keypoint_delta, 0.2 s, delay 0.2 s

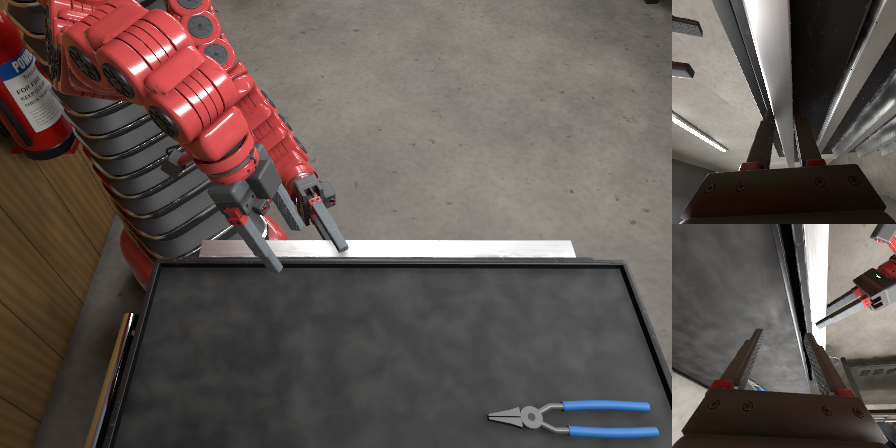R -85 561 402, 32 94 -12, 34 0 94, 61. L -11 681 471, 45 0 -90, 0 100 0, 24. Camera 745, -2 79 61, 100 3 0

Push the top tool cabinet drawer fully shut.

R500500500501500499501500499 L498502473498477499498524499
